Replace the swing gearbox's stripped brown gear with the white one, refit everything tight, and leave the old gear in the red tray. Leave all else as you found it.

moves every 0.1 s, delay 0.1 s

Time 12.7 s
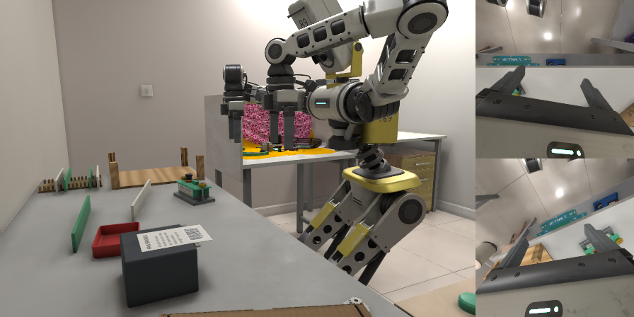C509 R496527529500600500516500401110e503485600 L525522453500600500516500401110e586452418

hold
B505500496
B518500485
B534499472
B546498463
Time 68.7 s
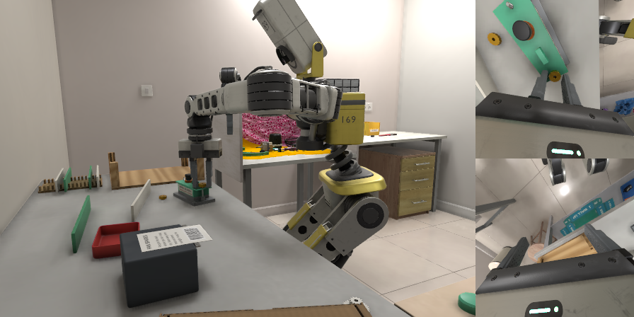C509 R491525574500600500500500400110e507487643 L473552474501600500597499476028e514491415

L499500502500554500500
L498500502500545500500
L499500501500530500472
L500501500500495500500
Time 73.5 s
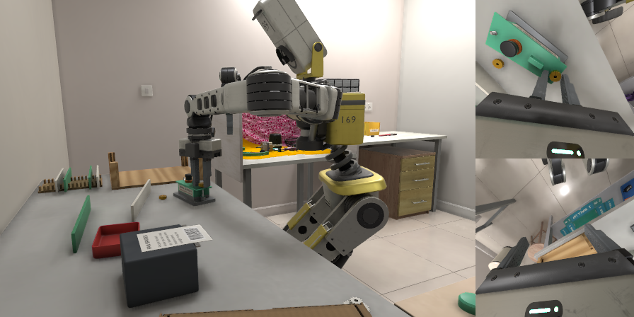C509 R491525574500600500500500400110e507487643 L473552474500600500591500459021e514491415

L503500500500444500500
L503500501500444500500
L503500501500444500500e500497501
L503500502500444500500
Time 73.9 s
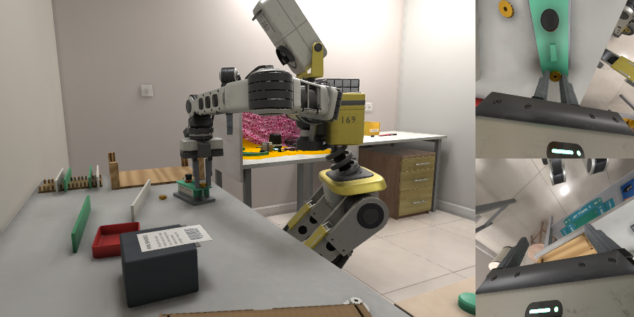C509 R491525574500600500500500400110e507487643 L473552474500600500591500540021e514491415

L503500502500444500500
L502500502500445500500
L502500503500445499500
L501500503500444500500e498498501
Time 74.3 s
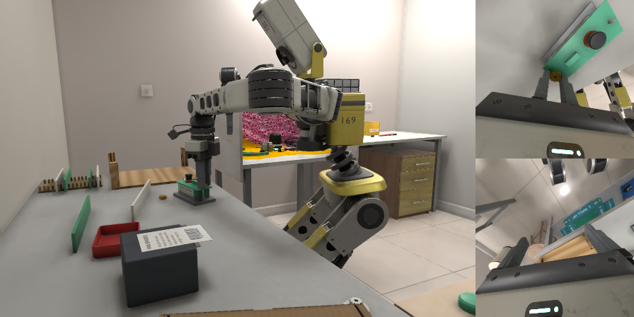C509 R491525574500600500500500400110e507487643 L474552474500600500531500595021e514490415

L500500503500444500500
L500501503500446500500
L499501503501455500500e499498501
L499501502501466500500
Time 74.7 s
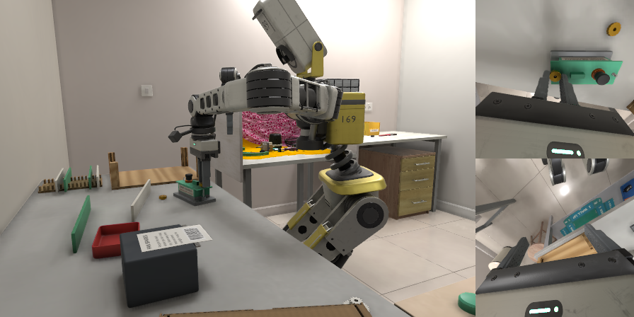C509 R491525574500600500500500400110e507487643 L474552475500600500451500587021e513490415

L500501502501481500500
hold
hold
L501500501500524500510
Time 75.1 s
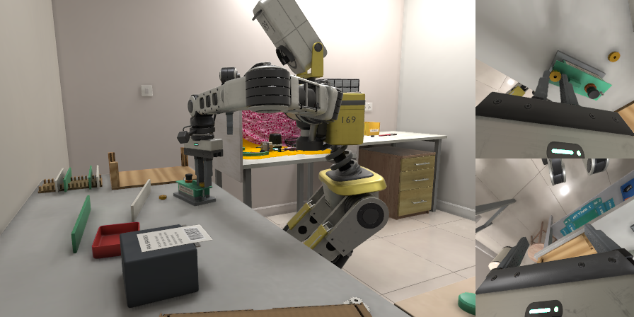C509 R491525574500600500500500400110e507487643 L474552476500600500426500567021e513489416

L503500501500547500507
L502500500501556500500
L501500498501556500500e504499497
L500500497500556500500
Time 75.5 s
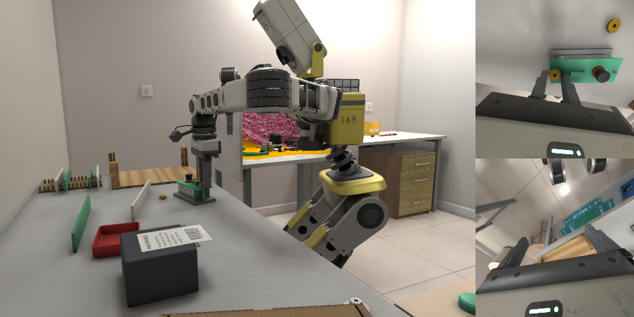C509 R491525574500600500500500400110e507487643 L475552476500600500472500596028e513490415

L500500497500556500500
L499500497500556500500
L498500498500556500500e501499499
L498500498500556500500
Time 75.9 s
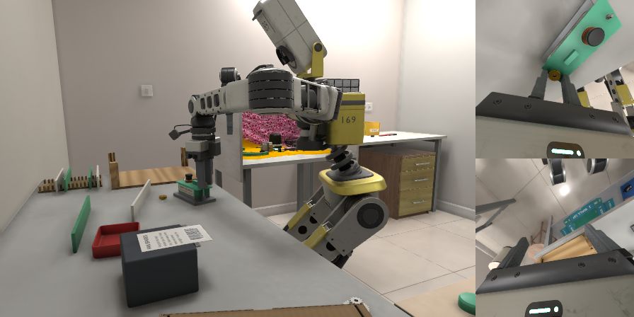C509 R491525574500600500500500400110e507487643 L475552475500600501553499585028e514491414

L498500499500556500500
L498500499500555500500
L497500500500556500500e499499500
L497500500500556500500
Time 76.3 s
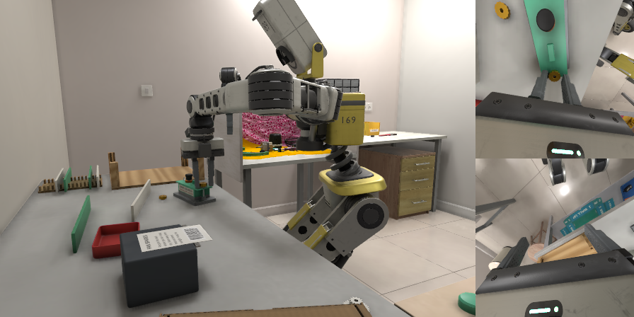C509 R491525574500600500500500400110e507487643 L474552474501600500598499518028e514491415

L497500501500556500500
L498500501500556500500
L498500501500554500500e498498502
L498500501500545500500
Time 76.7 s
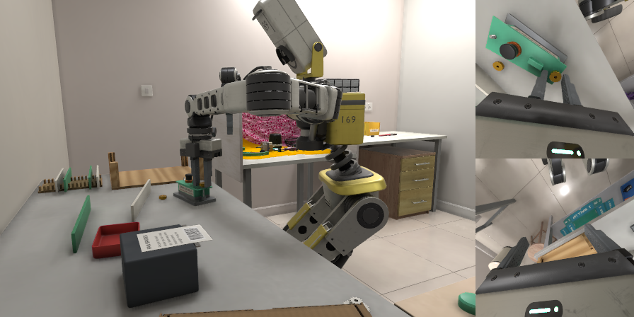C509 R491525574500600500500500400110e507487643 L473552474501600500579499438028e513491415

L499500501500530500472
L501500500500495500500
L502500499500462500500
L502500499500447500500
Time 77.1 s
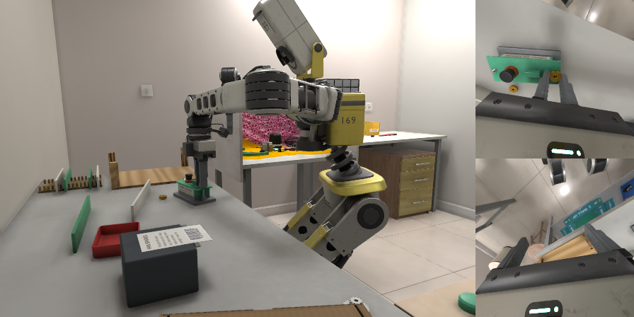C509 R491525574500600500500500400110e507487643 L472552474500600500552499414020e513491415

L502500499500444500500e502497499
L503500500500444500500
L503500500500444500500
L503500500500444500500
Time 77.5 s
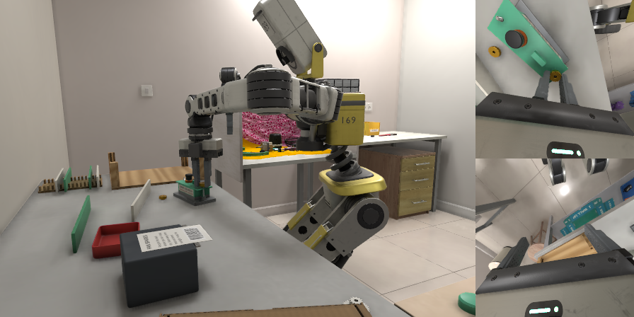C509 R491525574500600500500500400110e507487643 L473552474500600500598499479020e514490415

L503500501500444500500
L503500501500444500500e502497498
L503500502500444500500
L503500502500444500500
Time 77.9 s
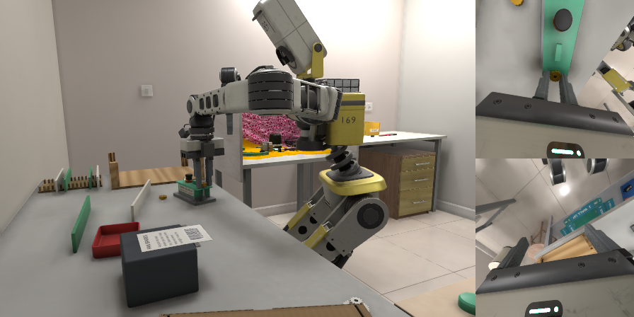C509 R491525574500600500500500400110e507487643 L474552474500600500581500559020e514491415

L502500503500445500500
L501500503500445500500e499497501
L501500503500444500500
L500500503500444500500
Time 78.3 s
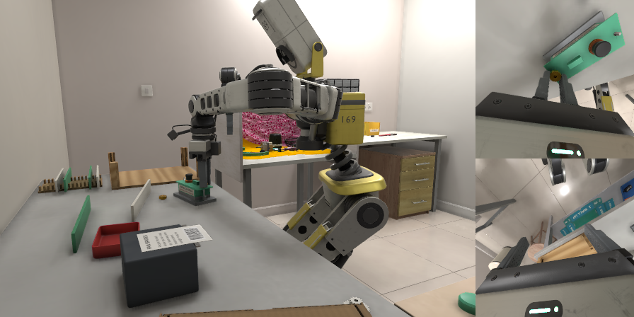C509 R491525574500600500500500400110e507487643 L475552475500600500511500599020e514490415

L499500503500446500500
L499500503500455500500
L499500502501466500500e500497500
L499500501501481500500
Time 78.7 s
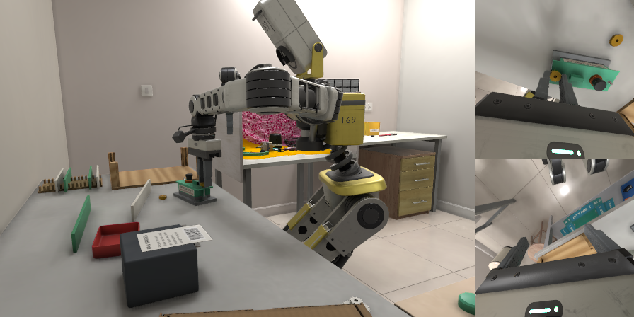C509 R491525574500600500500500400110e507487643 L475552476500600500439500579020e513490415

hold
L500500501500499500500
hold
hold
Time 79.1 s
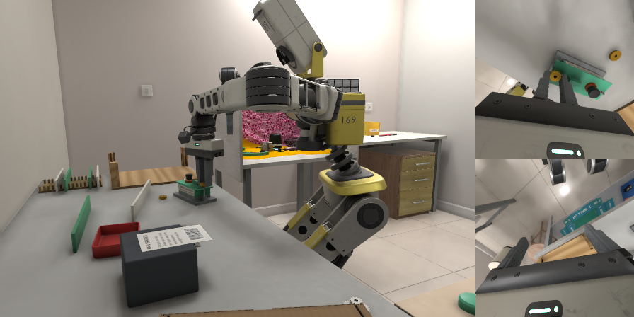C509 R491525574500600500500500400110e507487643 L475552476500600500426500567020e513489416

L501500500500524500510
L502500500500547500508
L501500499500556500500
L501500498500556500500e501499500
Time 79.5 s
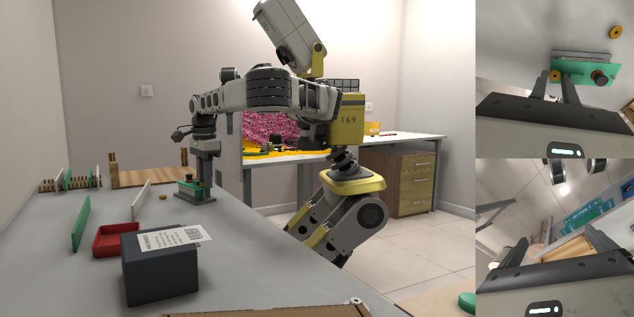C509 R491525574500600500500500400110e507487643 L475552476500600500462500593028e513490415

L500500497500556500500
L500500497500556500500
L499500497500555500500
L499500498500555500500
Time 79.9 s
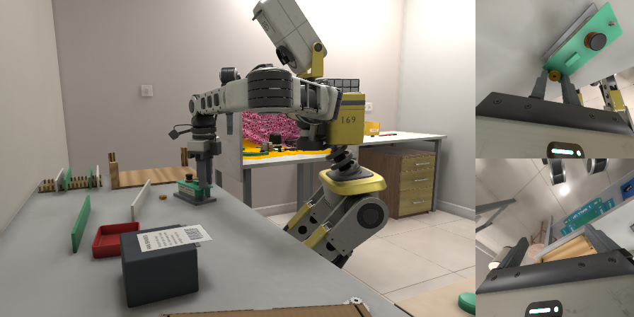C509 R491525574500600500500500400110e507487643 L475552475500600500544500590028e514490415

L498500498500556500500e501498499
L497500498500556500500
L497500499500556500500
L498500500500556500500
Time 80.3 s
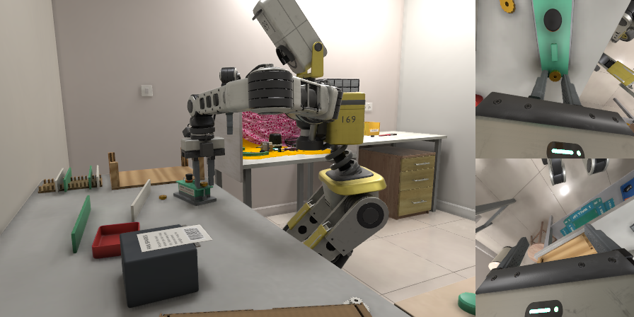C509 R491525574500600500500500400110e507487643 L474552474500600500596500528028e514490415

L498500500500556500500
L498500501500556500500e497498503
L497500501500556500500
L498500502500554500500
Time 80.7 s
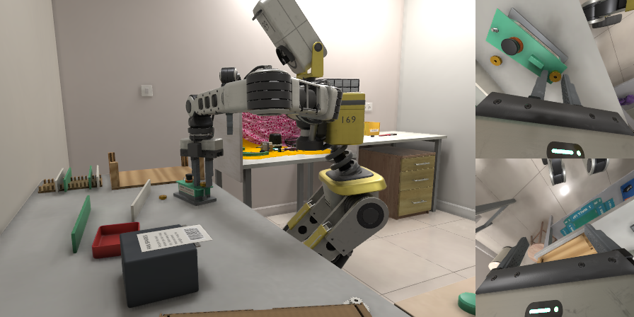C509 R491525574500600500500500400110e507487643 L473552475500600500585500447028e514491415

L499500502500545500500
L499500501500530500472
L500500499500495500500
L501500499500462500500e501497500
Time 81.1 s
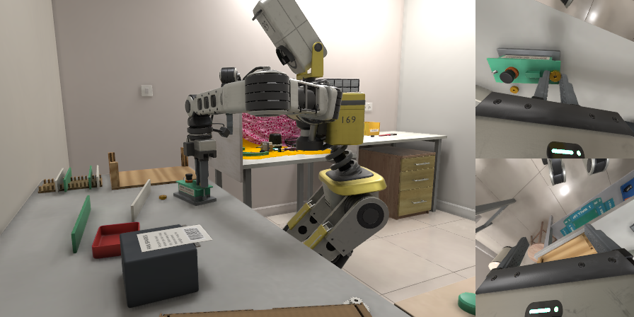C509 R491525574500600500500500400110e507487643 L473552475500600500546500411021e513491416

L501500498500447500500
L502500499500444500500
L502500499500444500500
L503500499500444500500e502497499
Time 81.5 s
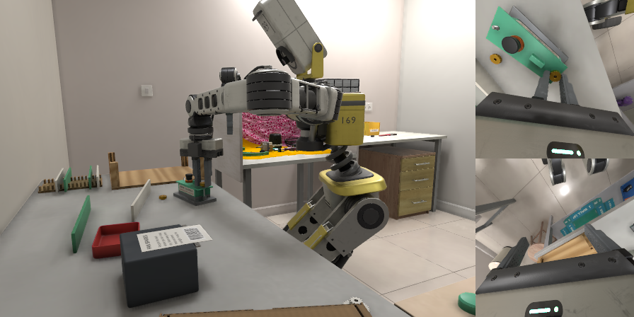C509 R491525574500600500500500400110e507487643 L473552474501600500595499469021e513491415

L503500500500444500500
L503500500500444500500
L503500501500444500500
L503500502500444500500
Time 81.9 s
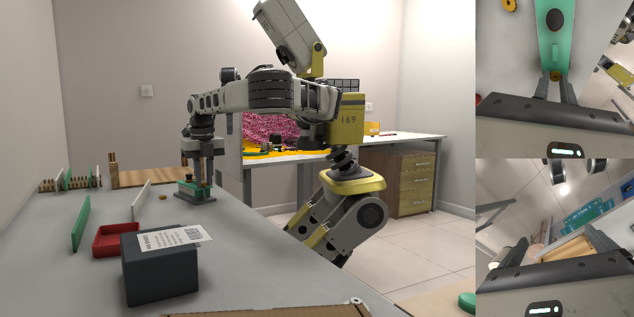C509 R491525574500600500500500400110e507487643 L474552475500600501587500550021e514491415

L503500502500445500500e499496502
L502500502500445500500
L502500503500444499500
L501500503500444499500
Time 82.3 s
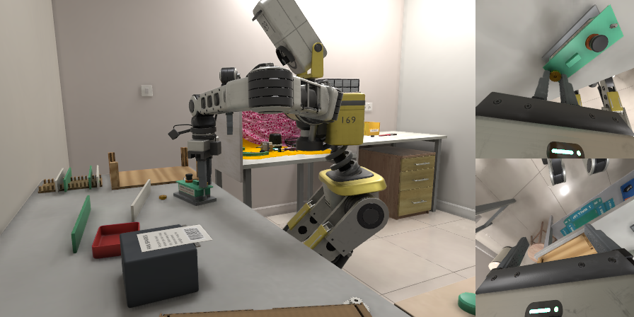C509 R491525574500600500500500400110e507487643 L475552475500600501521500598021e514490415

L500500503500444500500
L500500503500446500500e497497503
L500500503500455500500
L500500502500466500500
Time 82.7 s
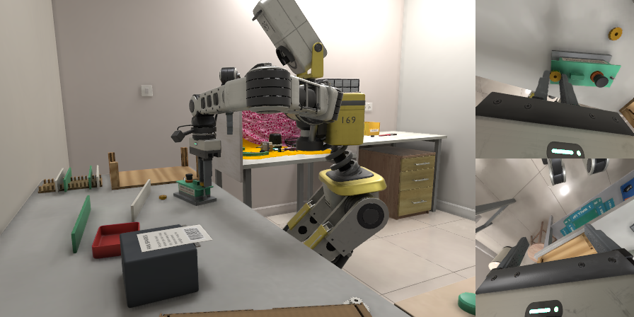C509 R491525574500600500500500400110e507487643 L475552476500600500444500583021e513490415

L500500502500481500500
L500500501
hold
hold
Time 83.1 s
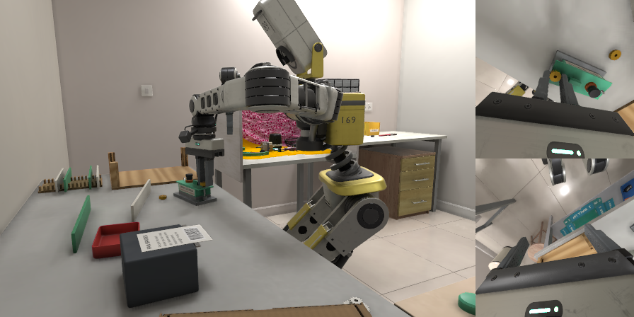C509 R491525574500600500500500400110e507487643 L475552476499600500426500567021e513489416

L501500500501523500510
L502500500501545500508
L502500499500553500500e501498500
L501500498499553500500
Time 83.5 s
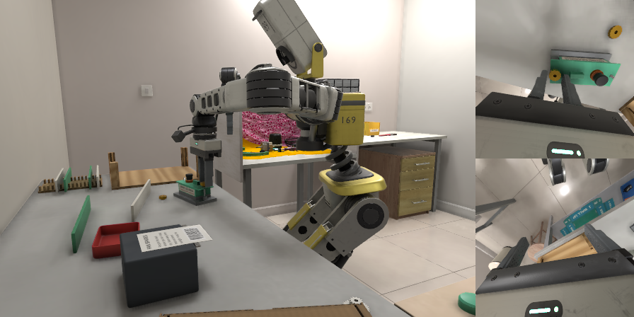C509 R491525574500600500500500400110e507487643 L475552477500600501461499592029e513490415

L500500497500554500500
L500500497500554500500
L499500497500553500500
L499500498500553500500e500498501
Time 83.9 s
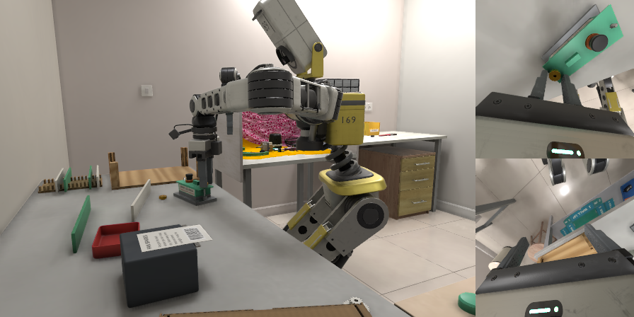C509 R491525574500600500500500400110e507487643 L475552475500600500539500592029e514490415

L498500498500554500500
L498500499500554500500
L498500499500554500500
L498500499500552500500
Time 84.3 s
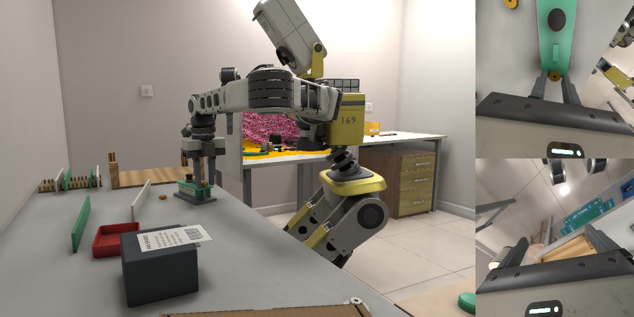C509 R491525574500600500500500400110e507487643 L475552475500600500593500536029e514490415

L498500499500544500500
L498500500500529500471e498497502
L500500500500496500500
L502500500500464500500
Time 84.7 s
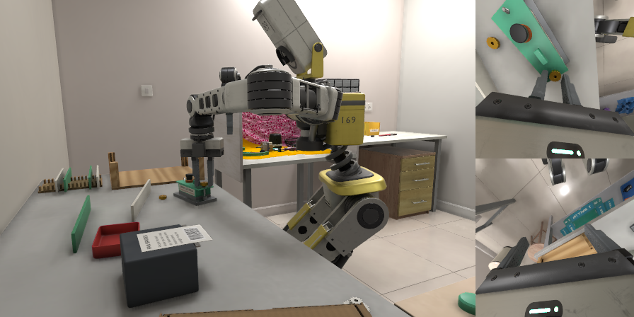C509 R491525574500600500500500400110e507487643 L474552475501600500599499484021e514491415

L503500501500449500500
L503500501500446500500
L502500501500446500500e500496501
L502500502500447500500
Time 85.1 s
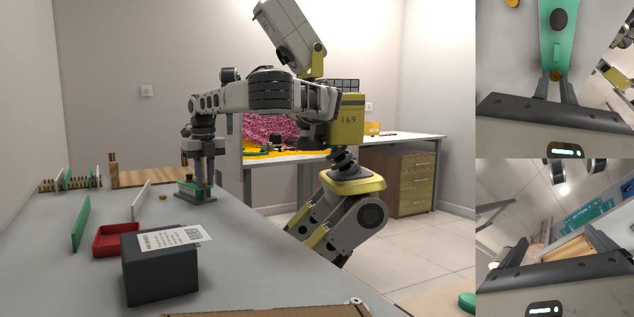C509 R491525574500600500500500400110e507487643 L475552475500600500583500555021e514491415

L502500502500447500500
L502500503500446500500
L501500503500446500500
L501500503500447500500
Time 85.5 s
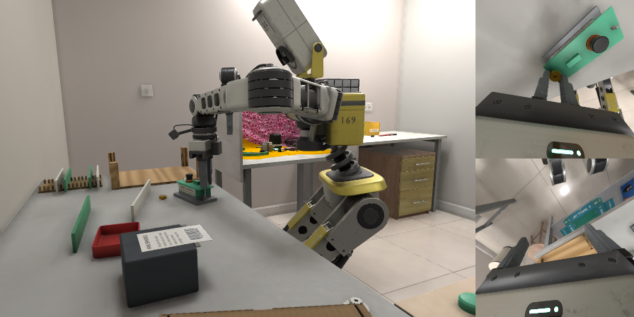C509 R491525574500600500500500400110e507487643 L475552476500600500518500598021e514490415

L500500503500447500500e497496503
L499500503500448500500
L499500502500456500500
L499500502500467500500
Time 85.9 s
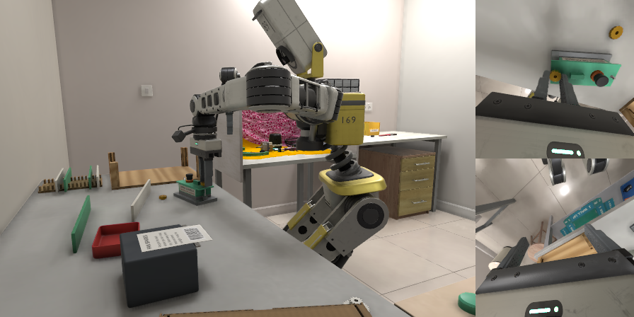C509 R491525574500600500500500400110e507487643 L475552477500600500444500583021e513489415

L499500502500481500500
hold
L500500501
hold
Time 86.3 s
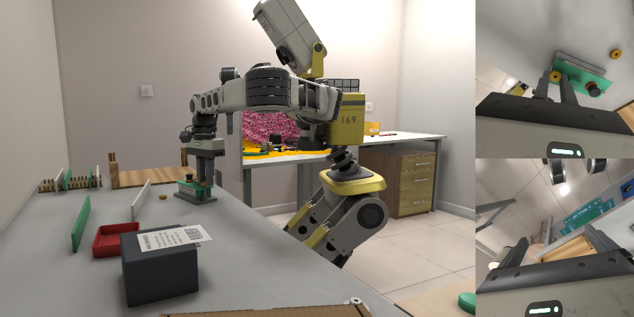C509 R491525574500600500500500400110e507487643 L475552477500600500426500567021e513489416

L500500501500504500510
L501500501500523500507
L501500500500543500500
L501500498500552500500e501499500
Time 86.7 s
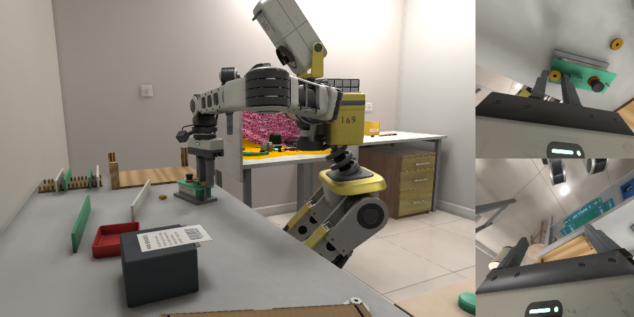C509 R491525574500600500500500400110e507487643 L475552477499600500443500582028e513490416

L501500497500553500500
L500500497500553500500
L500500497500554500500
L499500498500554500500e500499501
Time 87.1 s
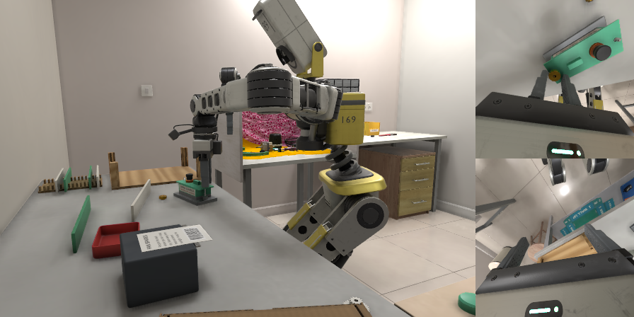C509 R491525574500600500500500400110e507487643 L476552476500600500519500598028e514490415

L499500498500554500500
L498500498500553500500
L498500498500553500500
L498500499500554500500
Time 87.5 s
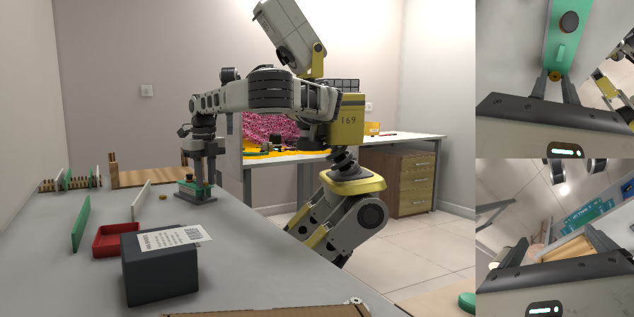C509 R491525574500600500500500400110e507487643 L475552475500600500584500554028e514490415

L498500500500552500500e498498502
L498500500500544500500
L498500500500530500472
L500500500500496500500
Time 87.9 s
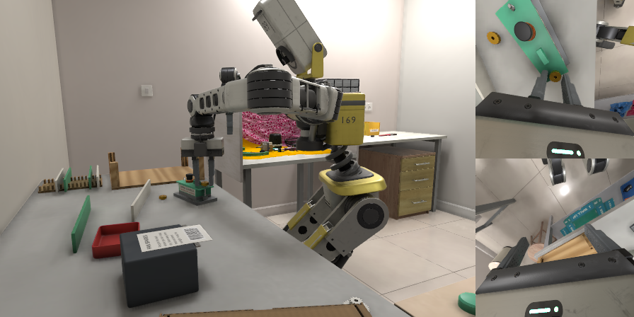C509 R491525574500600500500500400110e507487643 L474552475500600500599500487028e514490415

L502500500500464500500
L502500500500449500500
L503500501500446500500e500497501
L503500501500446500500
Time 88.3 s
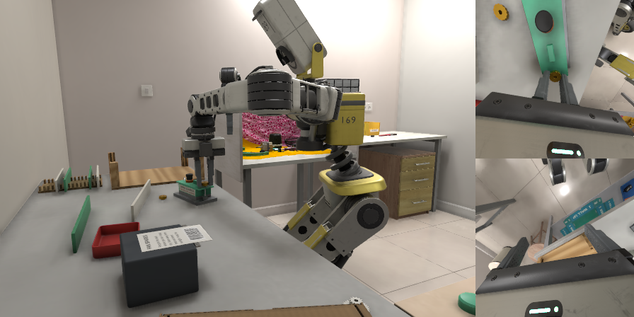C509 R491525574500600500500500400110e507487643 L475552475500600500593499537021e514491415

L503500502500447500500
L502500502500447500500
L502500503500446500500e498498502
L501500503500446500500
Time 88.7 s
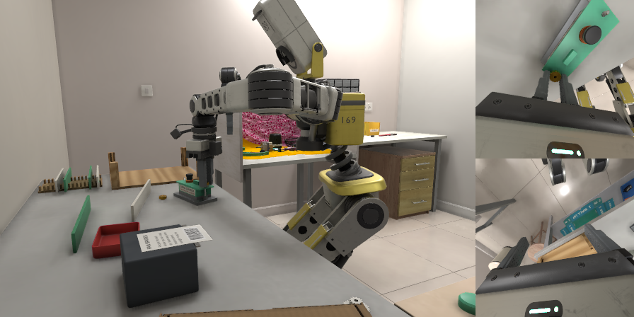C509 R491525574500600500500500400110e507487643 L475552476500600500537500593021e514491415

L501500503500447500500
L500500503500447499500e498498501
L500500503500448499500
L499500503500456500500
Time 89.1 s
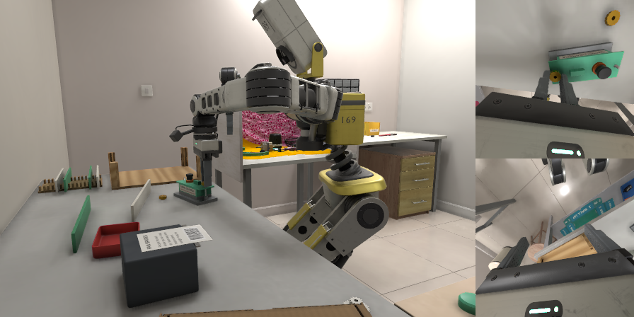C509 R491525574500600500500500400110e507487643 L476552477500600500460500591021e513490415

L499499502501467500500
L499497502501482500500
L500494501500494500500
L500495501
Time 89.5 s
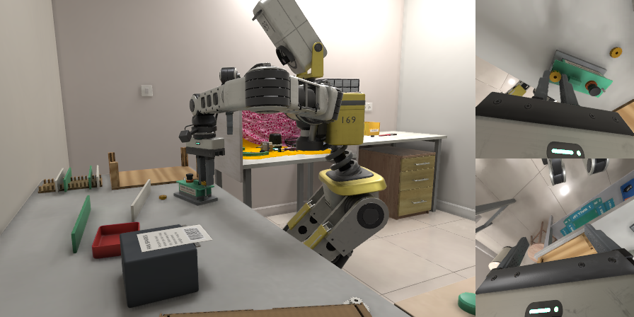C509 R491525574500600500500500400110e507487643 L475551477500600500426500568021e513490416

hold
hold
hold
L500498500
L499495499500501500500
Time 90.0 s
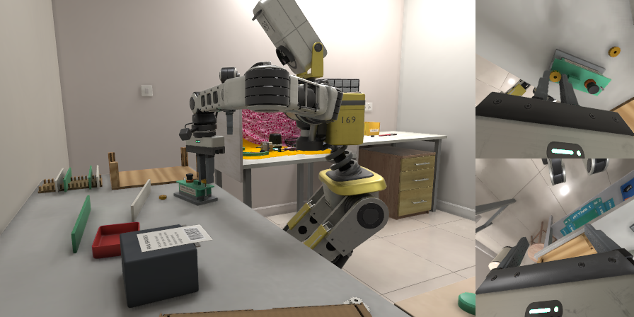C509 R491525574500600500500500400110e507487643 L475550477500600500427500568021e513489416

L499488495500507500500
L498483490500516500500
L496487482500530500500e512495493
L494495476500542500500
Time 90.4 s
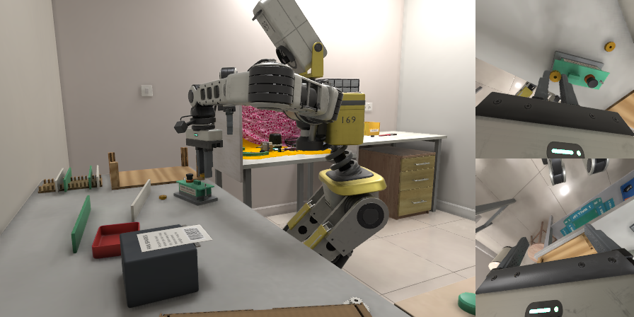C509 R491525574500600500500500400110e507487643 L475545474500600500440500580021e514488415

L494499473500547500500
L495500472500549500500
L494500472500550500500
L494501473500550500500
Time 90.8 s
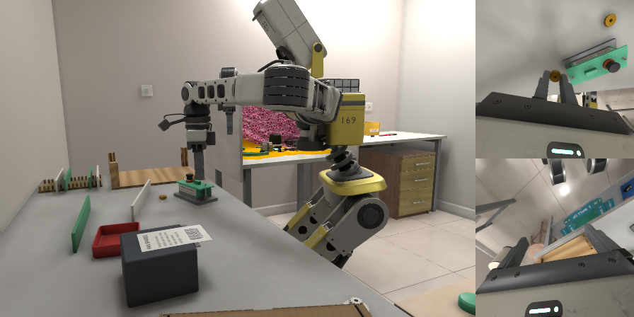C509 R491525574500600500500500400110e507487643 L472544462500600501506499600021e521489411

L494502475500549501500e512503494
L495506477500547501500e511501495
L496517481499535500500
L497527485499521500500
